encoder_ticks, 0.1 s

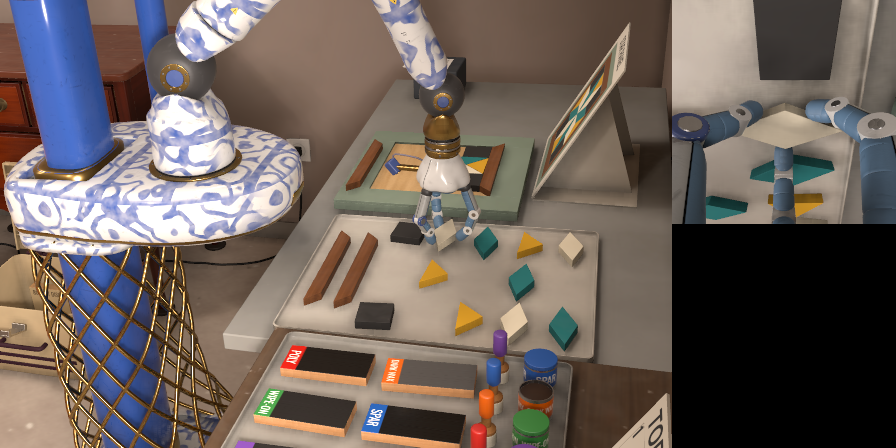R joints -12 44 0 113 -1 23 -41, 474 88 830, 0 0 -100, 59 81 0, 42, tips 0 -29 147, 26 14 146, -25 14 147. Torso joints 586. Base. Camera 718 -1303 1594, -27 84 -46, 96 27 -7
1911,2546,2050,3330,2036,2313,1583,42,0,-29,147,26,14,146,-25,14,147,586,0,0,2048

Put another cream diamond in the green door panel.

1884,2517,2037,3334,2056,2340,1586,28,0,-26,146,23,13,145,-20,11,145,585,0,0,2048
